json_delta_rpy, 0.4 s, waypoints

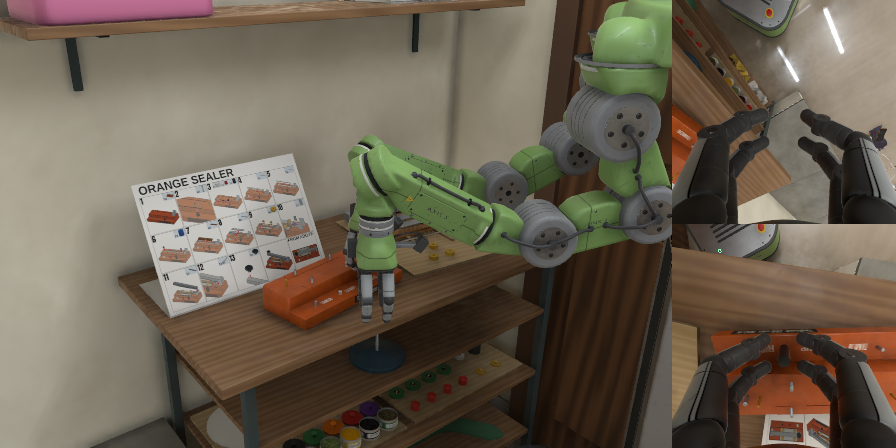R 535 86 84, 0 0 -100, 37 93 0, 27, tips 18 -22 146, 18 22 147, -18 23 147, -18 -23 147. L 423 361 144, 0 0 -100, -43 90 0, 35, tips 18 25 147, 18 -25 147, -18 -25 147, -18 25 147. Base. Camera 94 1296 716, 37 -85 -38, -92 -39 -1

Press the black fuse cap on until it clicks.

{"right": {"position": {"x": 0.7, "y": 0.1, "z": 3.1}, "grip": 0.12, "thumb": {"thumb_x": 0.0, "thumb_y": 6.9, "thumb_z": 0.0}, "index": {"index_x": 0.0, "index_y": -7.0, "index_z": 0.0}, "middle": {"middle_x": 0.0, "middle_y": -7.1, "middle_z": 0.0}, "ring": {"ring_x": 0.0, "ring_y": 7.1, "ring_z": 0.0}}, "left": {"position": {"x": -0.1, "y": 0.0, "z": 0.1}, "rotation": {"roll": 0.1, "pitch": 0.0, "yaw": 0.0}, "grip": 0.28, "thumb": {"thumb_x": 0.0, "thumb_y": 0.5, "thumb_z": 0.1}, "index": {"index_x": 0.0, "index_y": -0.3, "index_z": 0.2}, "middle": {"middle_x": 0.0, "middle_y": -0.3, "middle_z": 0.2}, "ring": {"ring_x": 0.0, "ring_y": 0.3, "ring_z": 0.2}}, "base": {"forward": 0.0, "left": 0.1, "turn_left": 0.0}}
